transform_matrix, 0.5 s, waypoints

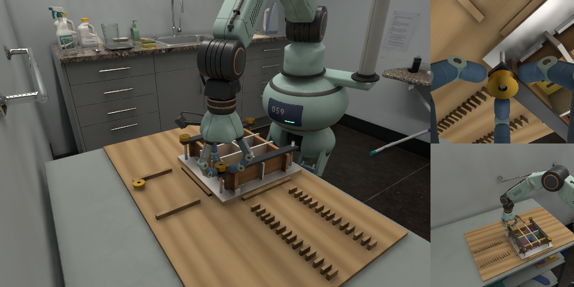R 569 131 90, 0 -1 -100, -100 -4 0, 36, tips 0 -26 133, 22 13 133, -22 13 133. Base. Camera 975 500 446, -64 -61 -46, -69 73 -1
matrix: 0.043 -0.999 -0.001 0.569 -0.999 -0.043 -0.005 0.131 0.005 0.001 -1.000 0.090; gripper: 0.036; thumb: 0.000 -0.026 0.133; index: 0.022 0.013 0.133; middle: -0.022 0.013 0.133
base: 0.000 0.000 0.000

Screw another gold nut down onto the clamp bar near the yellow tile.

matrix: -0.018 -1.000 -0.001 0.569 -1.000 0.018 -0.005 0.131 0.005 0.001 -1.000 0.090; gripper: 0.024; thumb: 0.000 -0.022 0.133; index: 0.016 0.009 0.133; middle: -0.016 0.010 0.133
